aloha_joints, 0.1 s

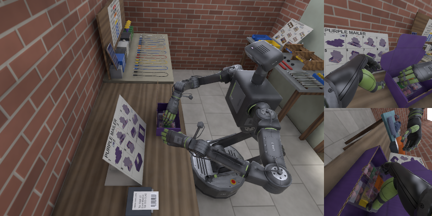R joints 55 22 -52 101 59 -71 -38, 513 8 62, 44 1 -90, 1 100 2, 96, tips 15 -18 119, 21 108 121, 4 104 126, -12 105 122, -28 102 103. L joints 83 77 -88 111 110 -19 26, 511 216 164, 14 -76 -64, -97 3 -25, 40, tips 15 -19 125, 21 -75 125, 4 -74 125, -12 -75 122, -28 -77 109. Torso joints 305. Base. Camera 595 815 905, -4 -73 -68, -100 1 4
[1.449, 1.337, -1.540, 1.932, 1.923, -0.324, 0.452, 0.42, 0.015, -0.019, 0.125, 0.021, -0.075, 0.125, 0.004, -0.074, 0.125, -0.012, -0.075, 0.122, -0.028, -0.077, 0.109, 0.960, 0.390, -0.900, 1.768, 1.030, -1.234, -0.660, 1.00, 0.015, -0.018, 0.119, 0.021, 0.108, 0.121, 0.004, 0.104, 0.126, -0.012, 0.105, 0.122, -0.028, 0.102, 0.103, 0.305, 0.000, 0.000, 0.000]

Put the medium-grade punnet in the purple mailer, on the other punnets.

[1.489, 1.348, -1.608, 1.946, 1.735, -0.253, 0.770, 0.42, 0.015, -0.019, 0.125, 0.021, -0.075, 0.125, 0.004, -0.074, 0.125, -0.013, -0.075, 0.122, -0.028, -0.078, 0.109, 0.940, 0.394, -0.907, 1.764, 1.017, -1.213, -0.670, 0.99, 0.013, -0.013, 0.120, 0.021, 0.106, 0.122, 0.005, 0.096, 0.126, -0.012, 0.101, 0.123, -0.028, 0.104, 0.103, 0.305, 0.000, 0.000, 0.000]
